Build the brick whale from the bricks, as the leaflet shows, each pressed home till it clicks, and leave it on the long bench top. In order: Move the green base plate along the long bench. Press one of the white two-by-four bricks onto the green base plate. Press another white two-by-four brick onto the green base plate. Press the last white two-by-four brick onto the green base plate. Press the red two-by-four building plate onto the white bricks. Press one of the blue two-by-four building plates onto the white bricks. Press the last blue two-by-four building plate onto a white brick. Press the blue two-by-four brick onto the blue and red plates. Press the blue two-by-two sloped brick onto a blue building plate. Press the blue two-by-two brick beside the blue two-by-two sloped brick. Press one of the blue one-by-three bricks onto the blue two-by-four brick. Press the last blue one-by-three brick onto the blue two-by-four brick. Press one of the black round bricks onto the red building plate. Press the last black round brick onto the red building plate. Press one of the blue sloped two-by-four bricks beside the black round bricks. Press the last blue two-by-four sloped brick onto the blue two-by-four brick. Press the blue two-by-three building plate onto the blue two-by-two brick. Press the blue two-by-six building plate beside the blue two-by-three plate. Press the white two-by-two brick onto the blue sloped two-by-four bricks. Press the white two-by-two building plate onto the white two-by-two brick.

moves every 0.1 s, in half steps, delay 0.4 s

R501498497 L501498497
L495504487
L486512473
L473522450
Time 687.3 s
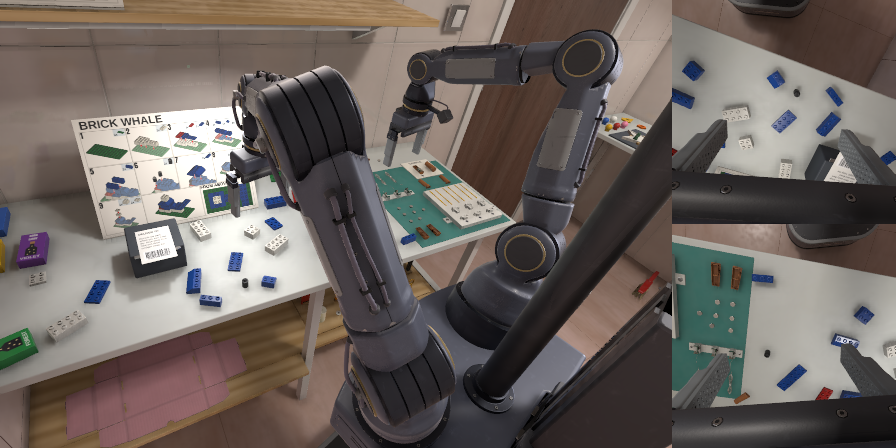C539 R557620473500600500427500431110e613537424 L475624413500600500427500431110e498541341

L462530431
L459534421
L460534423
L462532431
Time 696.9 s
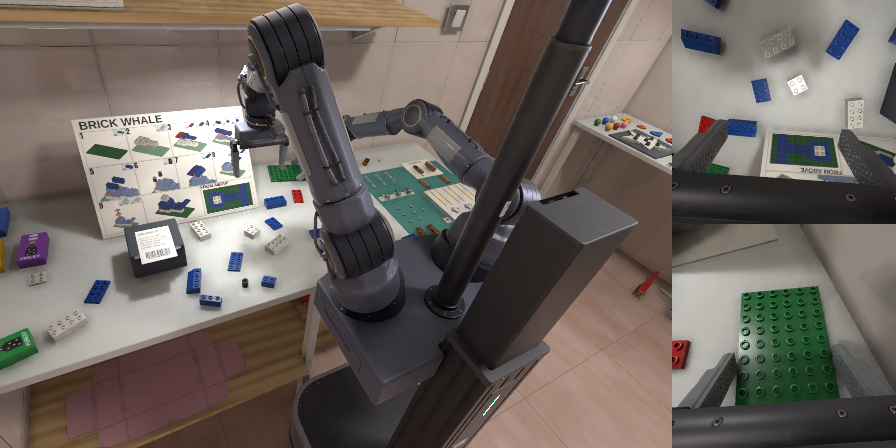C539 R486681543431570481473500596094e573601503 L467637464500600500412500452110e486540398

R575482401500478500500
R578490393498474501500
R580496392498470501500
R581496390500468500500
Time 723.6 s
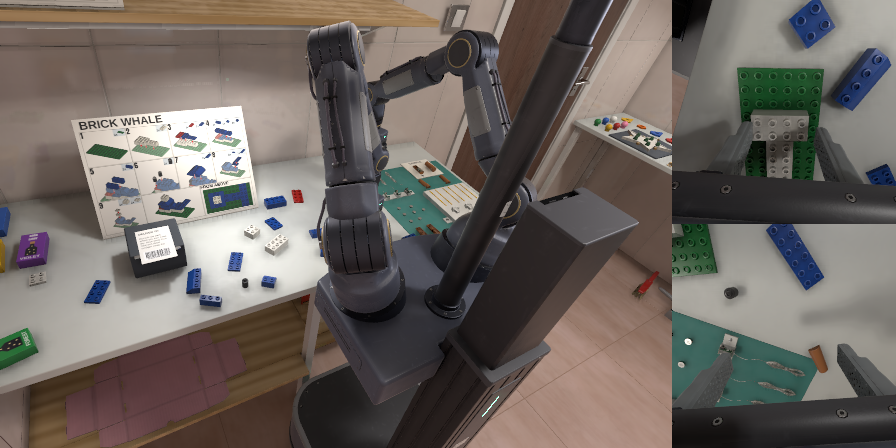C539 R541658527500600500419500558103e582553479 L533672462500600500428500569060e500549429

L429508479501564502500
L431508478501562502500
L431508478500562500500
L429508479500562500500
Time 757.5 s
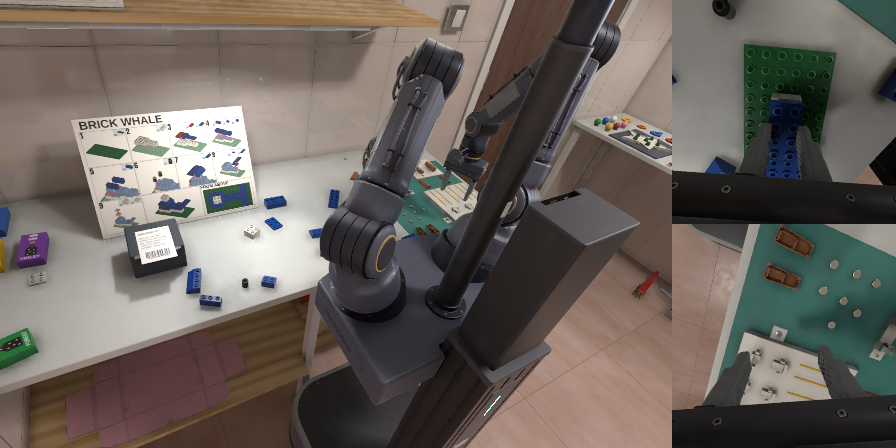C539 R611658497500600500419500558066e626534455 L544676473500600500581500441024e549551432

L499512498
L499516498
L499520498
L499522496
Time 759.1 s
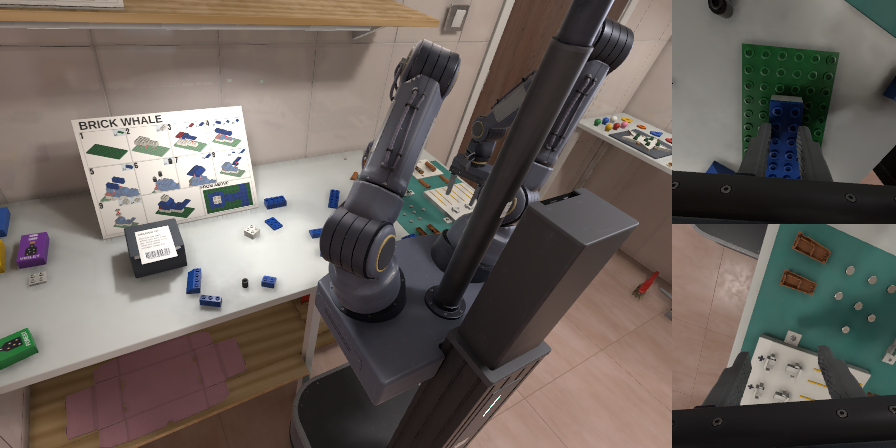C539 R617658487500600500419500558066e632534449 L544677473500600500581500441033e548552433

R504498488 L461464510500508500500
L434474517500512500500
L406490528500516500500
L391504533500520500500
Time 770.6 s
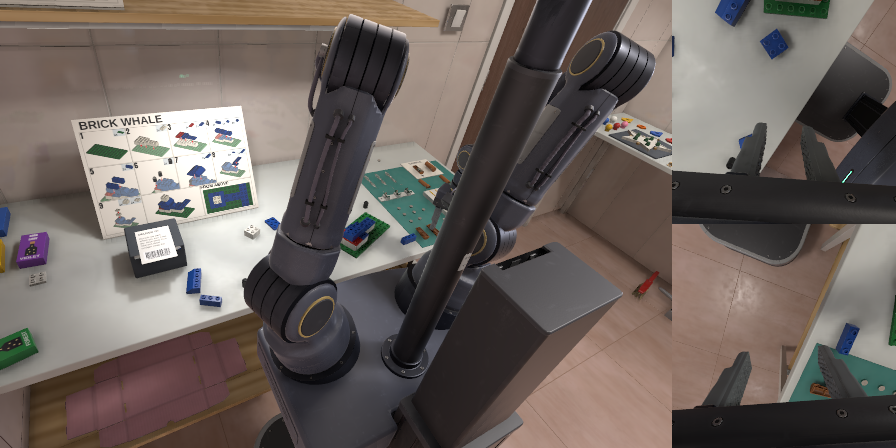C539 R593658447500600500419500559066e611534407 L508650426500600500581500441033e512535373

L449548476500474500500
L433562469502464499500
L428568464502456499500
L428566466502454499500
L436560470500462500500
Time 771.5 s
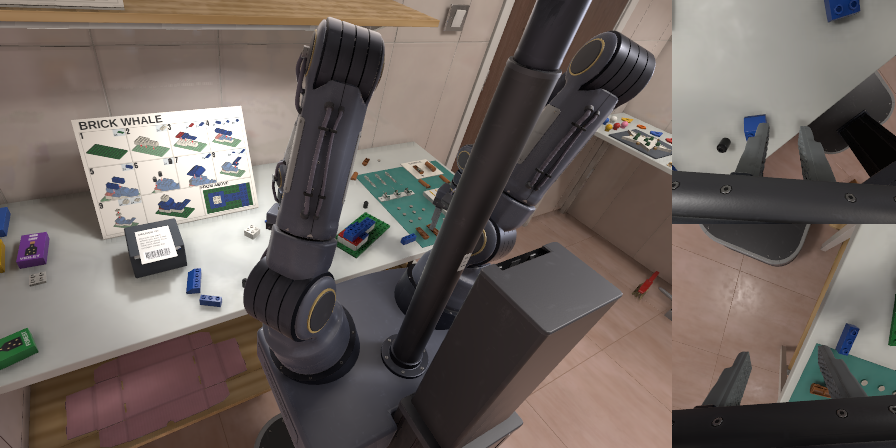C539 R593658447500600500419500559066e611534407 L489669417500600500597500475028e502540388

L494504494500498500500
hold
L499500498
hold
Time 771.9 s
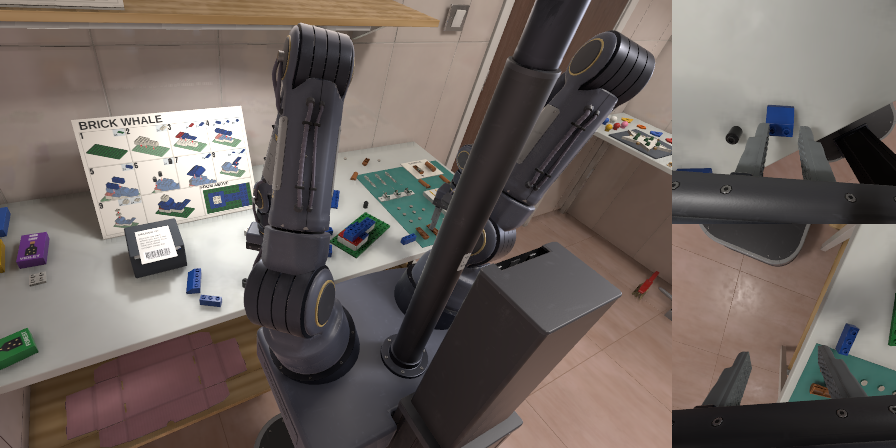C539 R593658447500600500419500559066e611534407 L481676414500600500599500488028e496543394

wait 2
L501506497
L501514497
L501518497
L499516498
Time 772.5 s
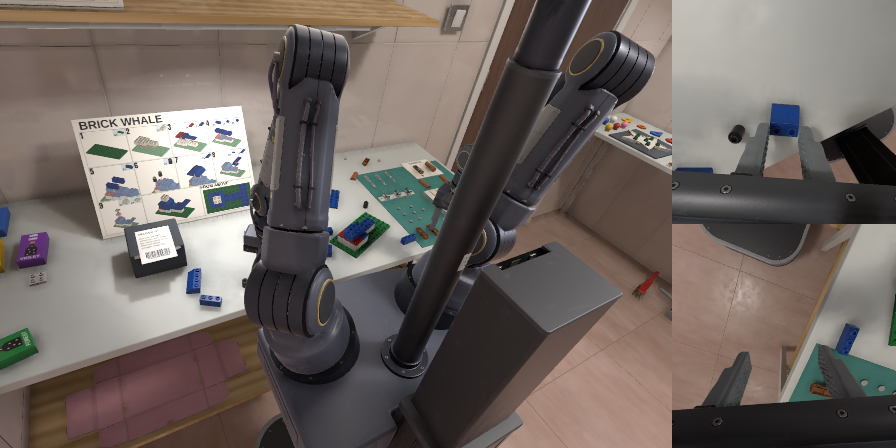C539 R593658447500600500419500559066e611534407 L481677414500600500599500488028e496544394

L499512498
L499508498
hold
L499502498502500499483
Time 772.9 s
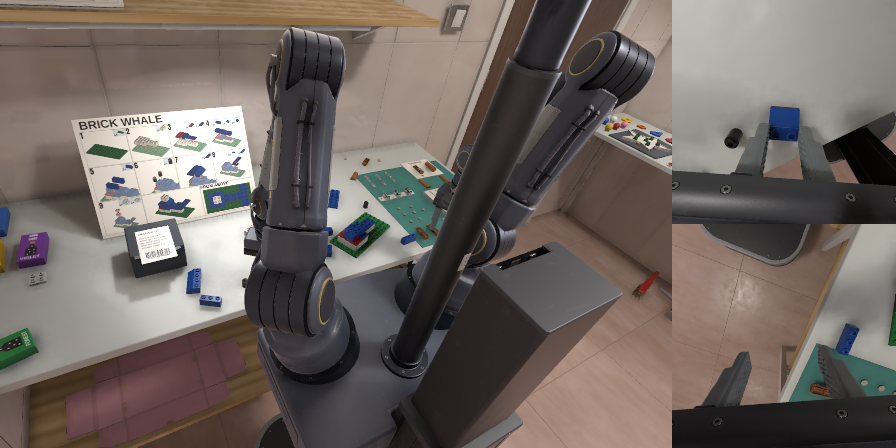C539 R593658447500600500419500559066e611534407 L481680414500600500599500488028e494546397

hold
hold
hold
hold
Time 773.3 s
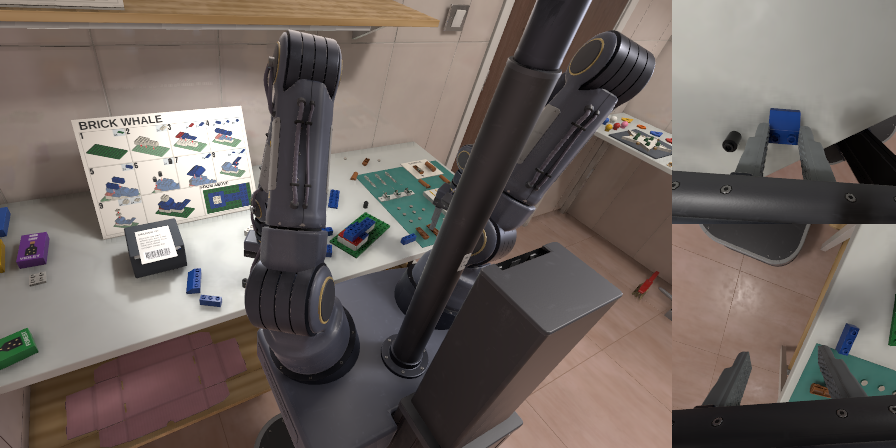C539 R593658447500600500419500559066e611534407 L481681414500600500599500488028e493546398

hold
hold
hold
L501484497
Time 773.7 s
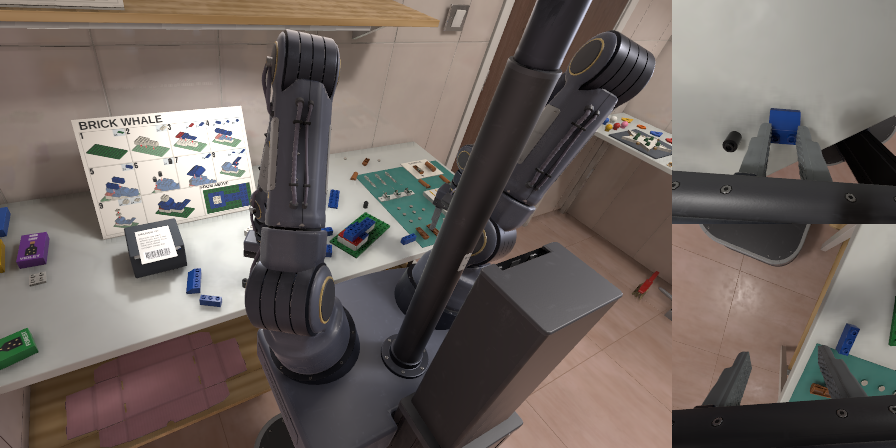C539 R593658447500600500419500559066e611534407 L481681414500600501599500489024e493546398

L504464499
L517448511500504500500
L534444528500508500500
L558452554500514500500
L580464575500520500500e571502489
L595474587500524500500e567514503
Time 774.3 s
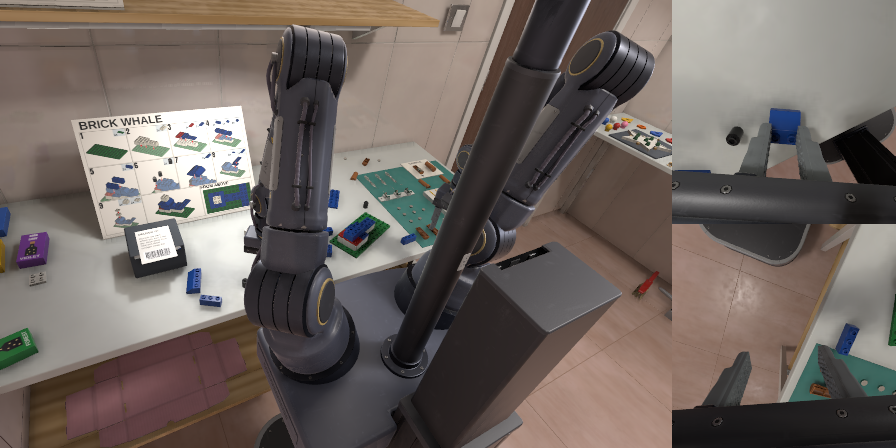C539 R593658447500600500419500559066e611534407 L482675415500600501599500488024e498542392

L600478589500524500500e561520510
L600480587500526500500
L598482588502526499500
L598480590502526499500
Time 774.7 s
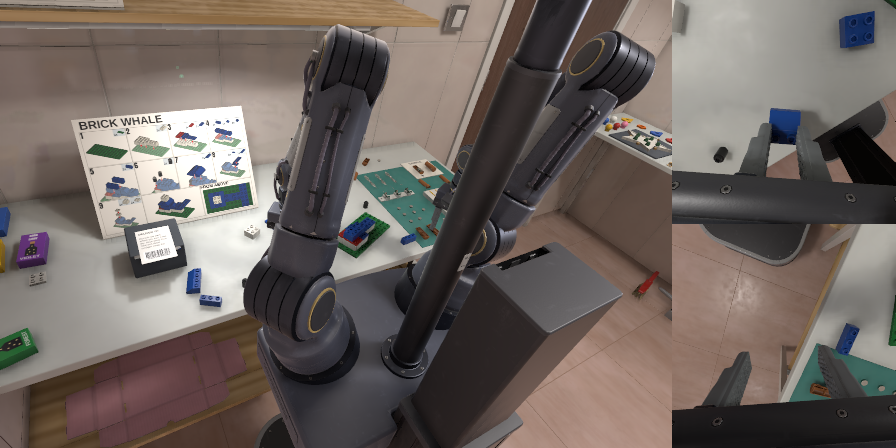C539 R593658447500600500419500559066e611534407 L498666429500600500597500474024e512542389

L598480588501526497500
L592484584501524497500
L588488579502520499500
L572500565502516499500
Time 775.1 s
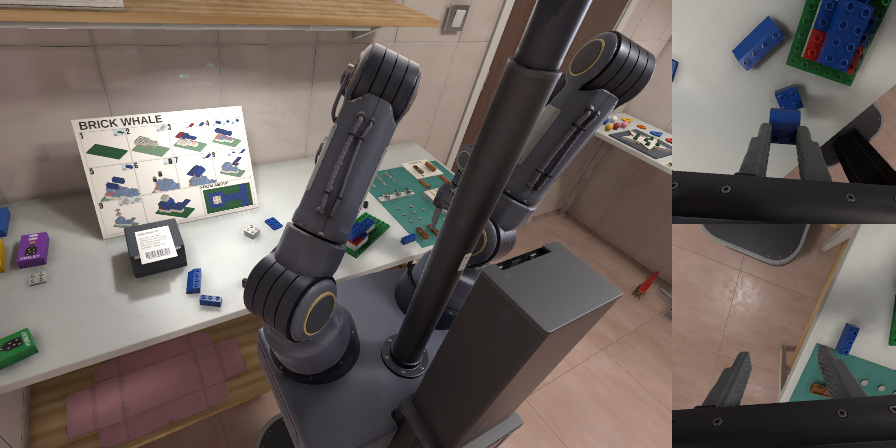C539 R593658447500600500419500559066e611534407 L519662449500600500590501457024e524549393

L560512553502512499500
L532522531501506497500
L516526514501504497500
L503518501502502499500
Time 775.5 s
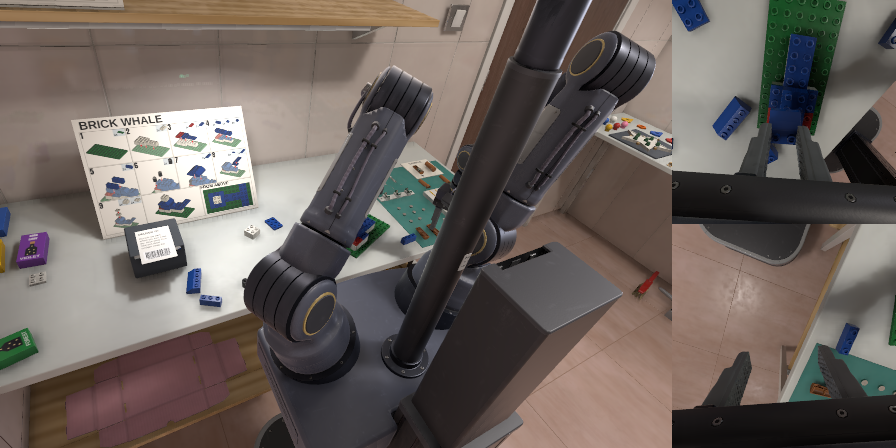C539 R593658447500600500419500559066e611534407 L537660465500600500583500444024e531558400

L499508498
L499502498
hold
hold
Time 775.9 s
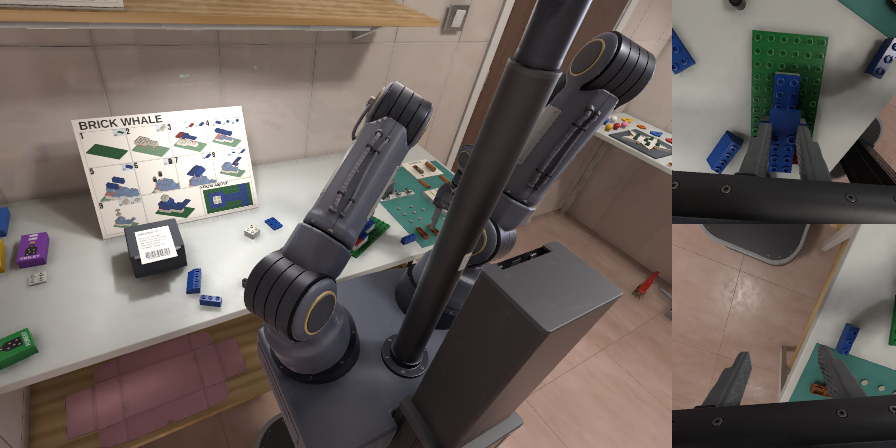C539 R593658447500600500419500559066e611534407 L542665470501600501580500441024e533564404

hold
L499504496500500500505
L499510496
L499516496500498500500
L499518498
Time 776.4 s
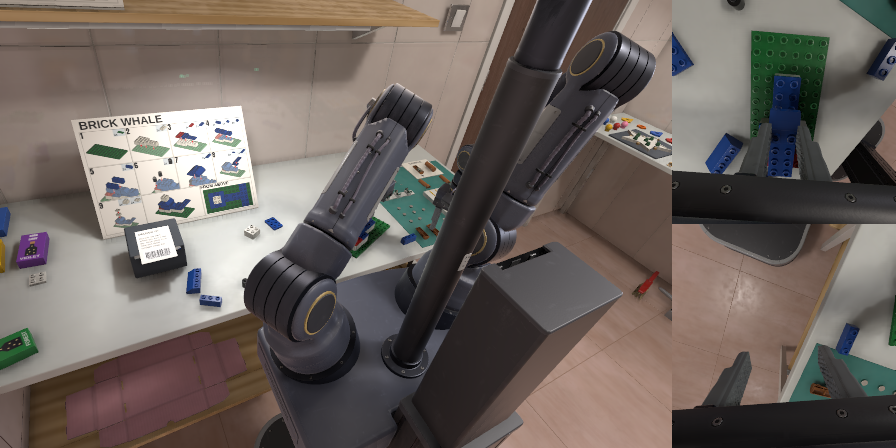C539 R593658447500600500419500559066e611534407 L542666470500600501581500441024e533564404

L499516496
L499514496
L499510496
L499510496
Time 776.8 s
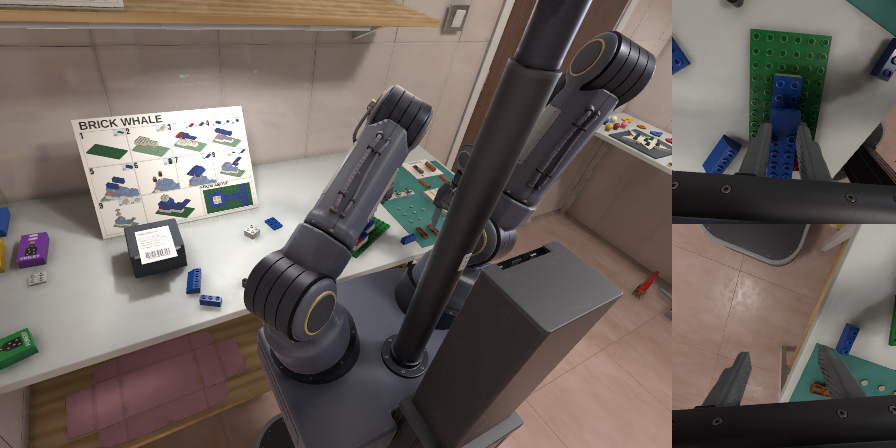C539 R593658447500600500419500559066e611534407 L542669470500600501581500441024e534565405

L499508498
L499508498
L499510498
L499514498
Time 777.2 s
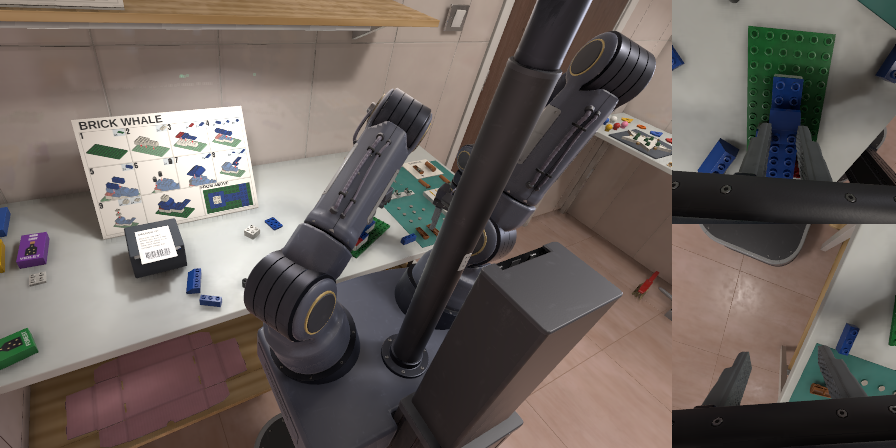C539 R593658447500600500419500559066e611534407 L541672469500600501581500441024e534567406

L499516498
L499514496
L499516496
hold
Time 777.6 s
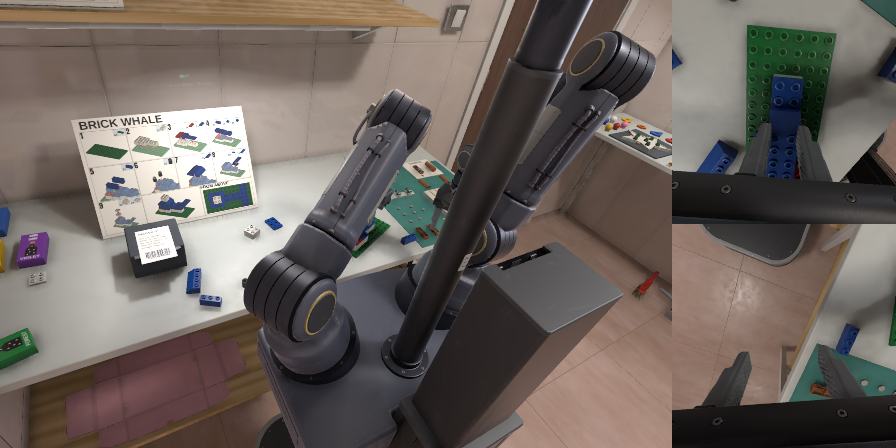C539 R593658447500600500419500559066e611534407 L541673469500600501581500441024e534567406

hold
L499506498500500500510
L499496498500500500509
hold
L499494498
hold
L499492496500502500500
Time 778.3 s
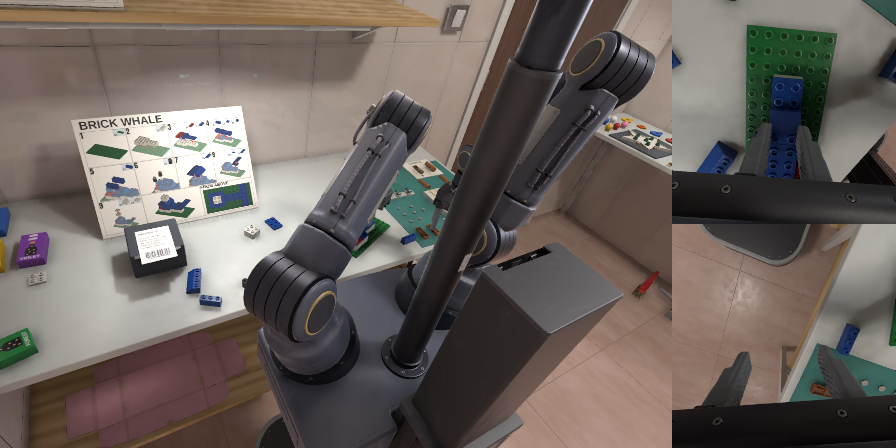C539 R593658447500600500419500559066e611534407 L541673469500600501581500441024e534567406

L495478493500508500500
L490462489500516500495
L472464474500528500500
L455476457500540500500
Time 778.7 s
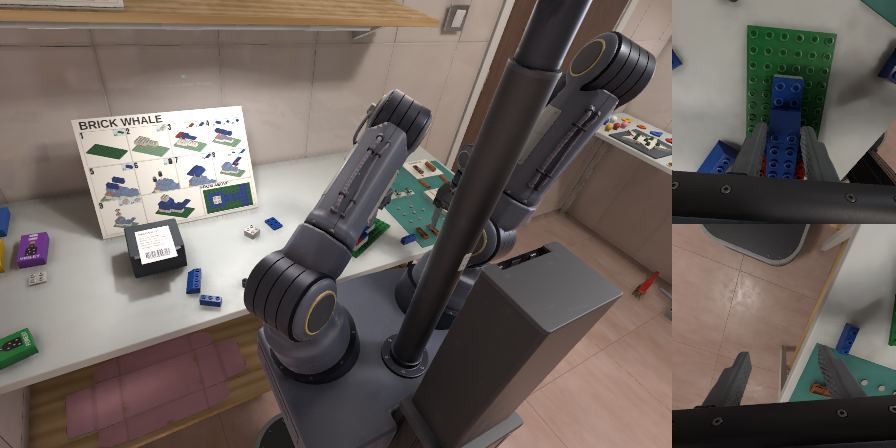C539 R593658447500600500419500559066e611534407 L541672470500600501581500441033e534567406

L440494445500552500500
L436506440500562500500
L436516440498564501500
L439520443498562501500
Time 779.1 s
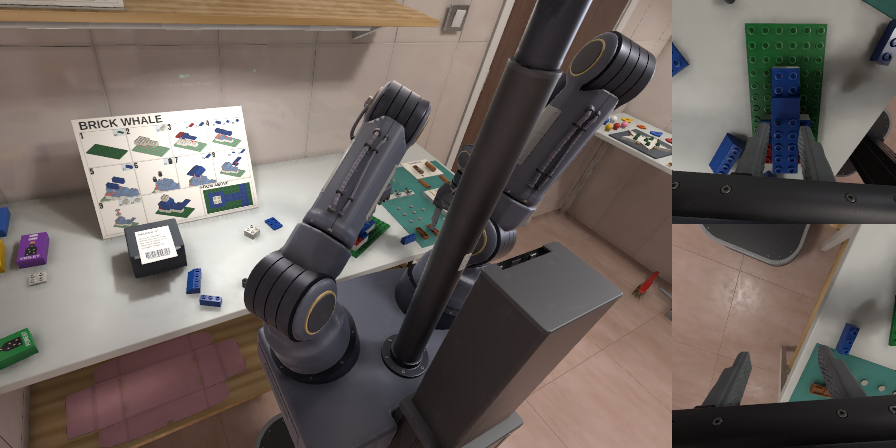C539 R593658447500600500419500559066e611534407 L536666465500600501568500427028e529559402

L446526451500552500500
L456532461500542500500
L471532472501530502500
L486528484501520502500
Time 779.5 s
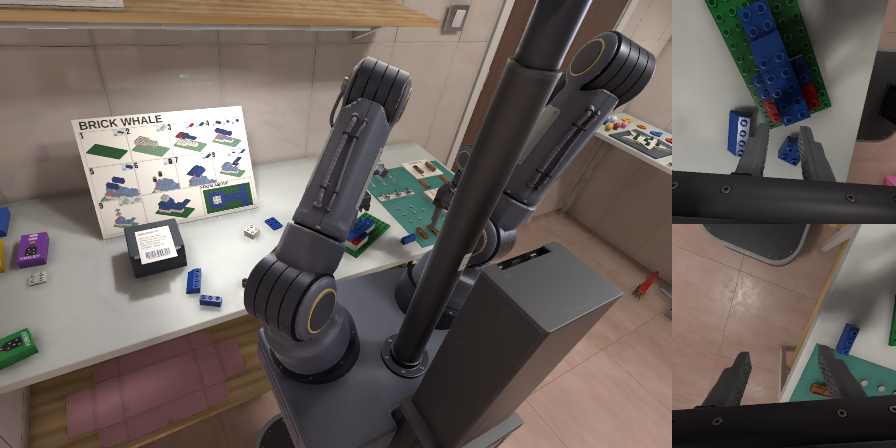C539 R593658447500600500419500559066e611534407 L523669453500600500529500404028e517552400

L495518491500510500500
hold
L497502499500500500500
L499500498
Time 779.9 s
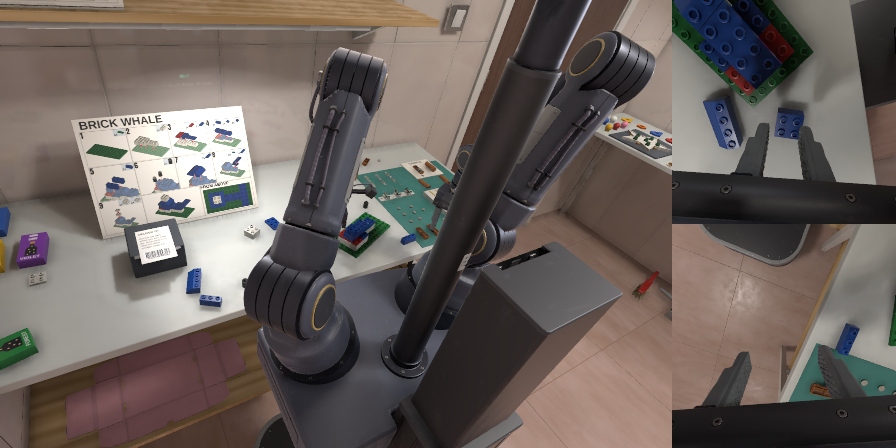C539 R593658447500600500419500559066e611534407 L517674447500600500507500400028e512552402

hold
hold
L498506494
L495514493500502500500
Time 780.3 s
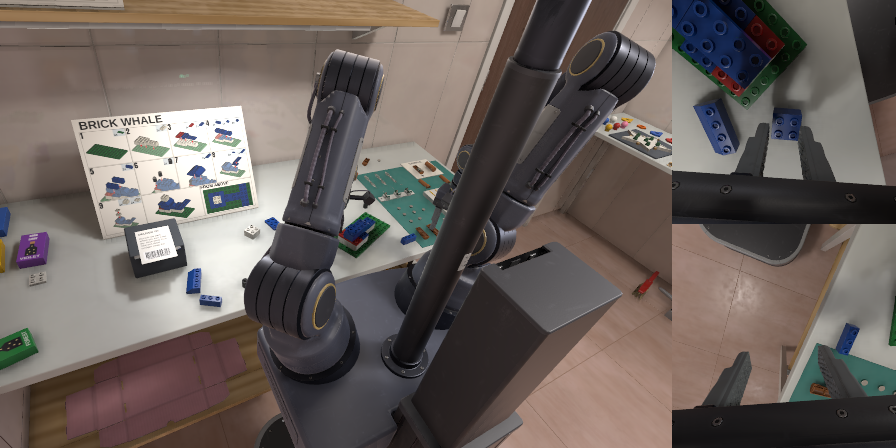C539 R593658447500600500419500559066e611534407 L516677447500600500504500400028e511553403

L496518495
L499516496
L501512496
L499508496
L499504498
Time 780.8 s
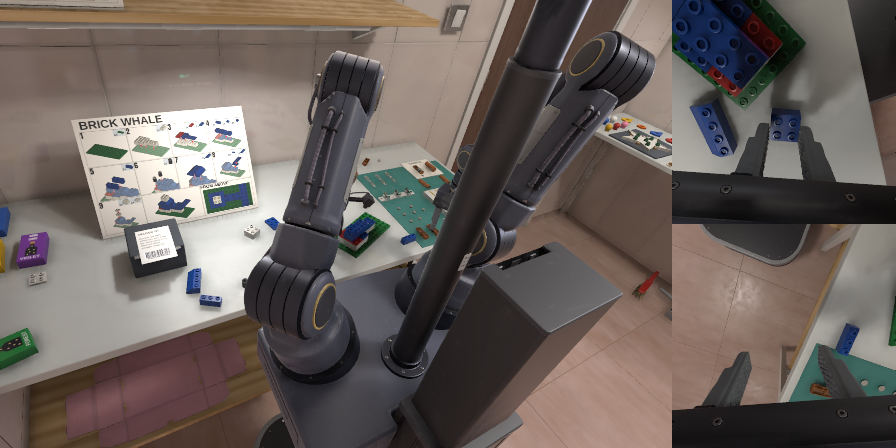C539 R593658447500600500419500559066e611534407 L516678446500600500503500400028e511554405

hold
L499502498500500500483
hold
hold
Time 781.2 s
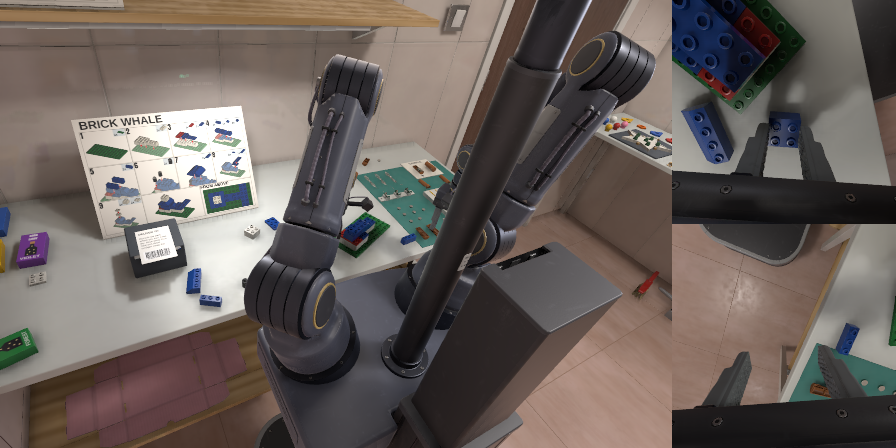C539 R593658447500600500419500559066e611534407 L516681446500600500503500400028e512555406

hold
hold
hold
hold
hold
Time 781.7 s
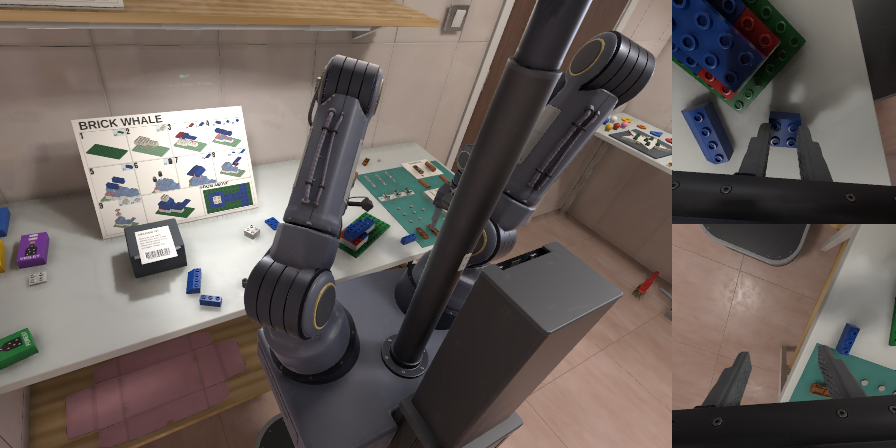C539 R593658447500600500419500559066e611534407 L516681446500600500503500400024e512555406

L499484498500498500500
L500462500500496500500
L508434505502484499500
L519418517500470500500
L538422535500456500500
L558436556500446500500
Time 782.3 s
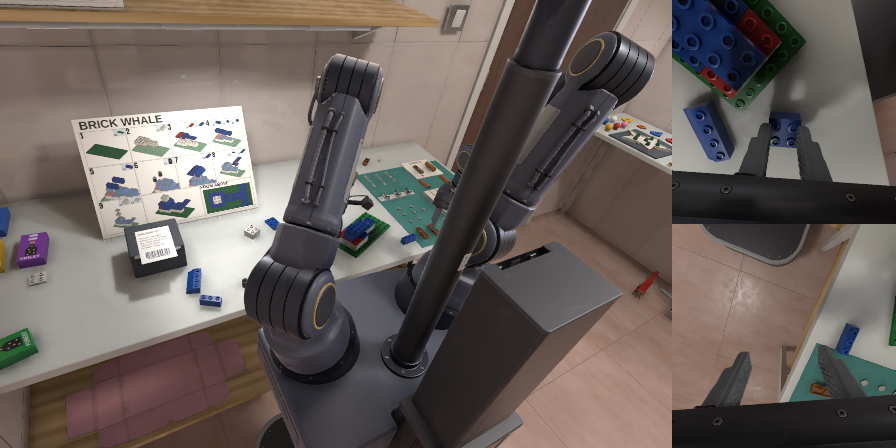C539 R593658447500600500419500559066e611534407 L516677446500600500505500400024e511553404

L572458570500440500500
L579476578500438500500
L581490577500440500500
L574500571502446499500
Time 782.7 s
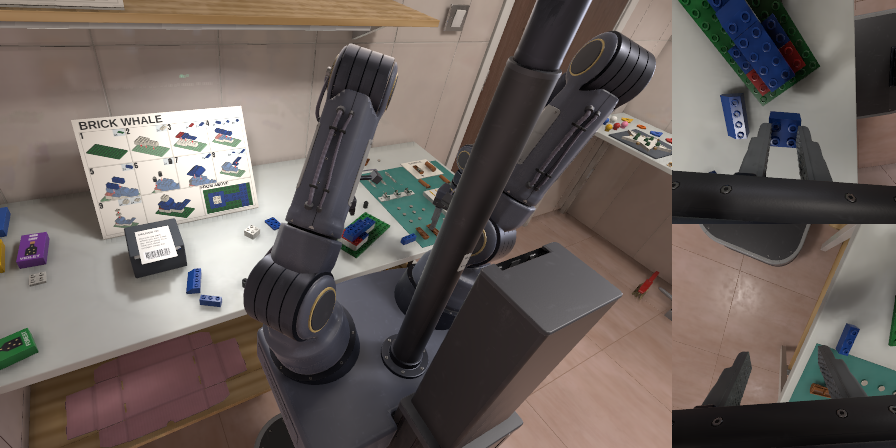C539 R593658447500600500419500559066e611534407 L524662454500600500534500406024e518549397

L559512557502458499500
L548522544502468499500
L528528526502480499500
L512526510502490499500
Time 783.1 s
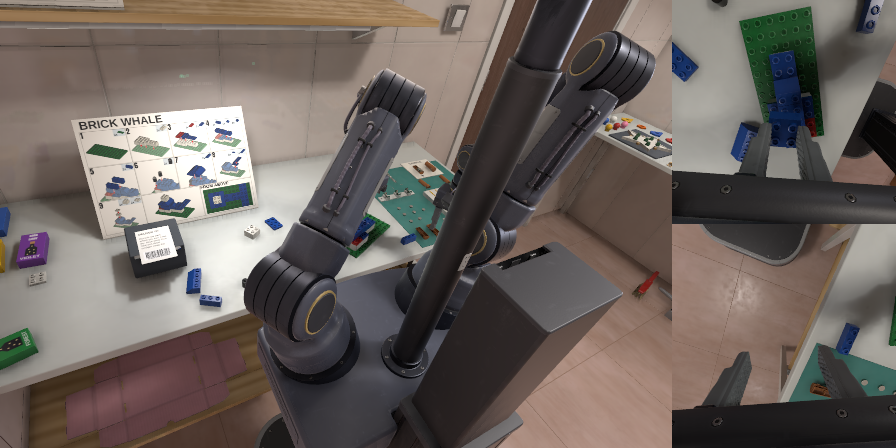C539 R593658447500600500419500559066e611534407 L542659472500600500572500431024e531561403

L501516504
L499508498500498500500
L499502498
hold
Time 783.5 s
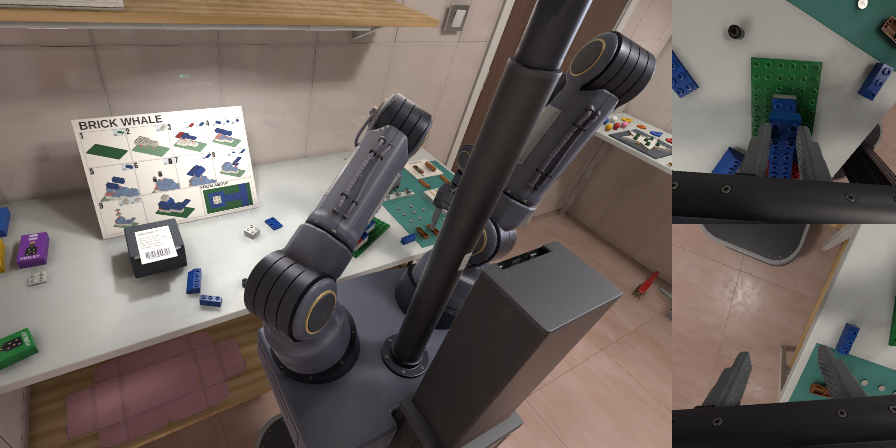C539 R593658447500600500419500559066e611534407 L547664477500600500580500440024e535570408

hold
hold
L499504496
L499510496
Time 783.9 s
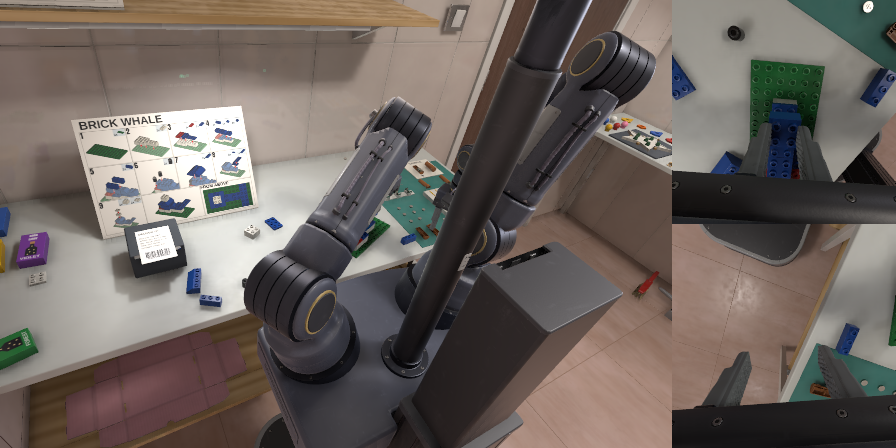C539 R593658447500600500419500559066e611534407 L547666477500600500581500441024e535571408

L499516496
L499518498
L499516496
L499514496
L499510496
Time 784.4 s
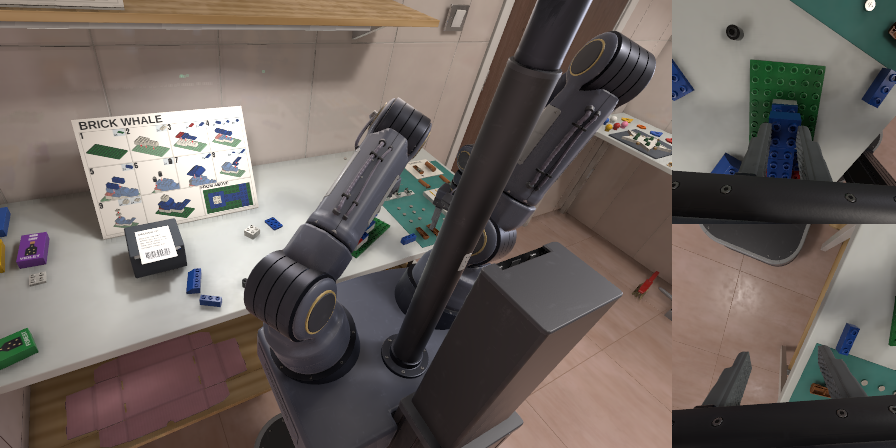C539 R593658447500600500419500559066e611534407 L547668477500600500581500441024e536572409

L499508498
L499508498
L499508498
L499510498
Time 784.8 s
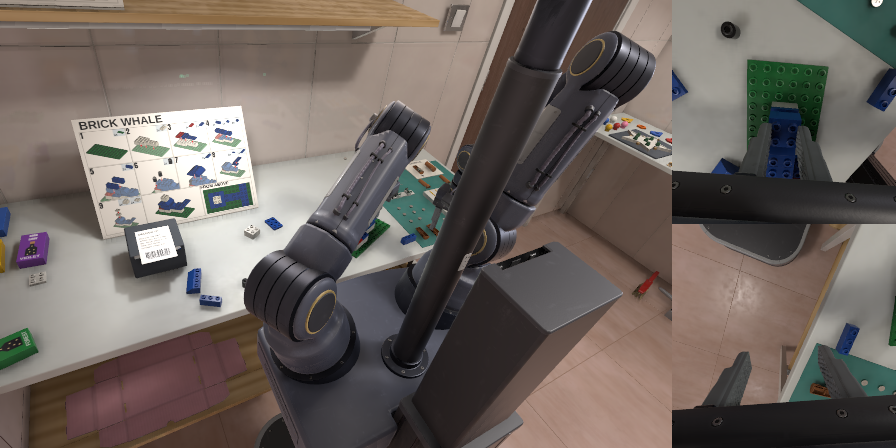C539 R593658447500600500419500559066e611534407 L547671477500600500581500441024e536573409

L499514498
L499518496
L499516496
L499516496
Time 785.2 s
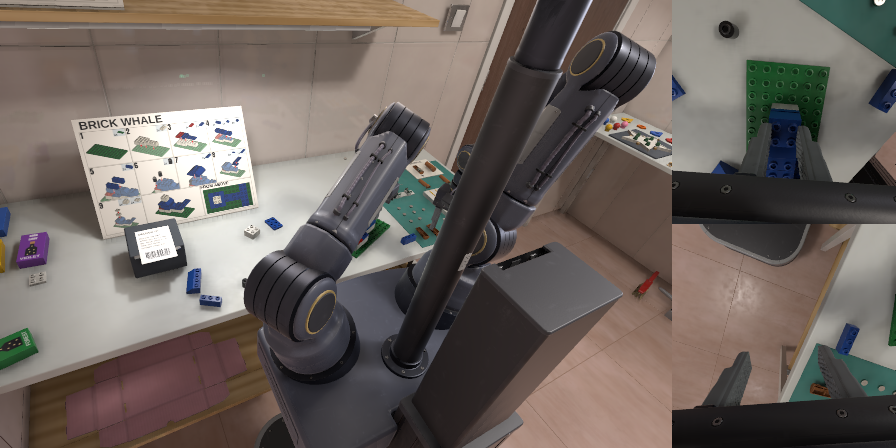C539 R593658447500600500419500559066e611534407 L547672477500600500581500441024e536574410

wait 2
L499506496500500500510
L499498498500500500509
L499496498
hold
L499494496
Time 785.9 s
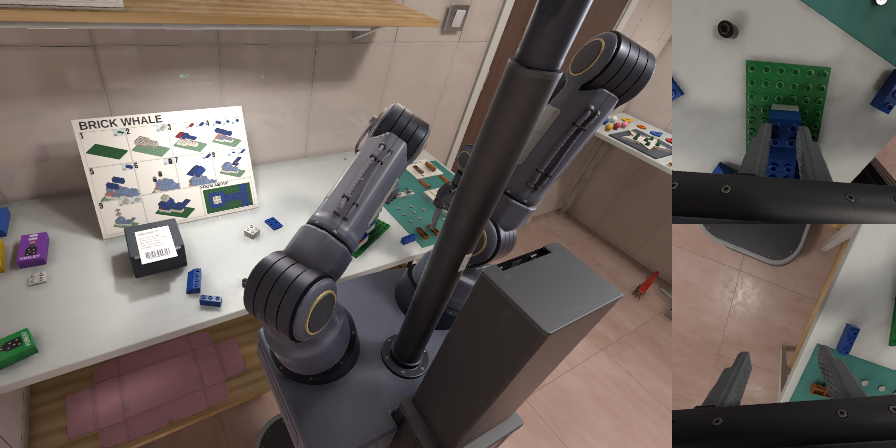C539 R593658447500600500419500559066e611534408 L547673477500600500581500441024e536574410

R497500499500498500479 L497490497
R493506505500490500500 L494476494
R486514516500478500500 L487462488500498500511
R479520525500460500500 L469462473500494500500
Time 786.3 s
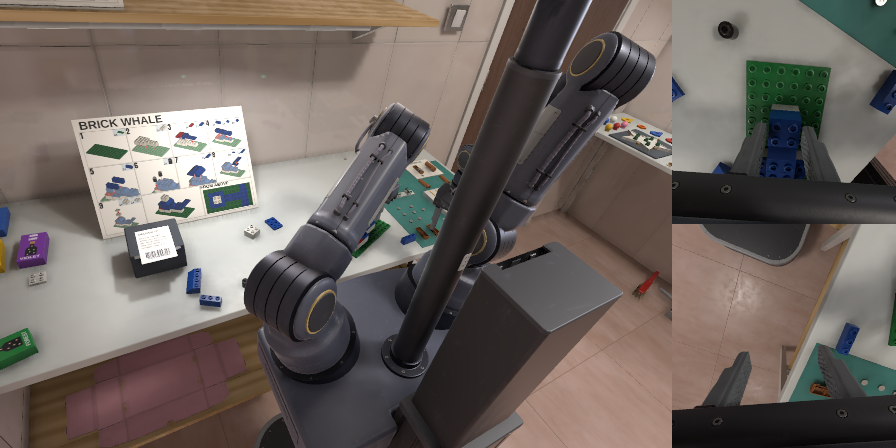C539 R593658447500600500419500559066e611534407 L547672477500600500581500441033e536574410

R474524528502448499500 L447474453500492500500
R472526529502442499500 L425488434500488500500
R476526528500440500500 L410500422500486500500
R477524530500438500500 L402510416500484500500
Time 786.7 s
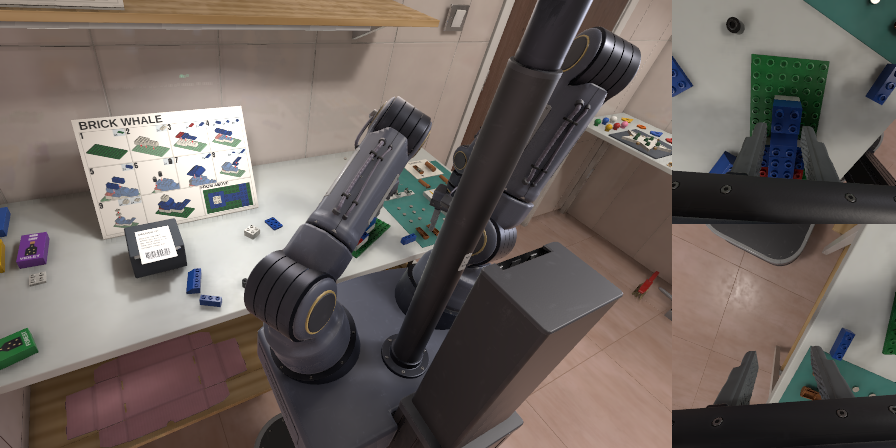C539 R590662451500600500409500541045e605534415 L542666473500600500582500443042e535568407

R477524530501438502500 L399512413500482500500
R476524528501438502500 L400512413500480500500
R476524528502440499500 L403512414500480500500
R477522525502446499500 L404512416498480501500
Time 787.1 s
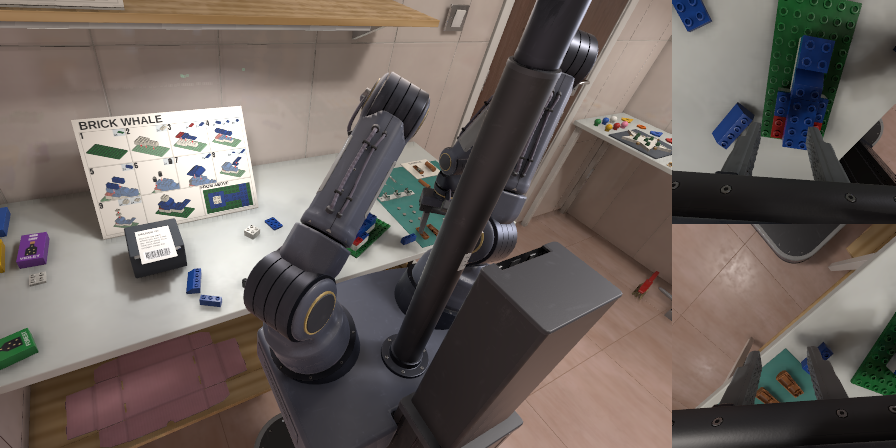C539 R586667457500600500400501504045e597537427 L526666460500600500587500451044e528556400

R477522525500454500500 L401512414498480501500
R482518521500466500500 L399512413498480501500e431476491
R488512513500478500500 L402514416500480500500e426480490
R492506507 L404512416500480500500e424484491
